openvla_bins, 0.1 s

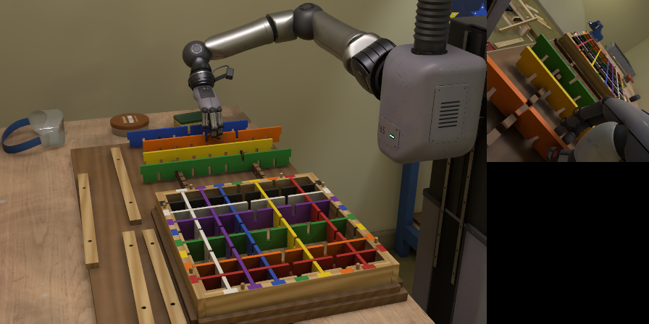R -71 -69 1584, 3 94 34, 28 32 -91, 12, tips 13 27 105, 20 51 105, 5 52 105, -8 34 55. Base. Camera 636, 0 -92 -40

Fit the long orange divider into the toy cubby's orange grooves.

128 128 128 128 128 128 32 129 129 128 128 127 128 128 126 128 128 128 128 128 128 128
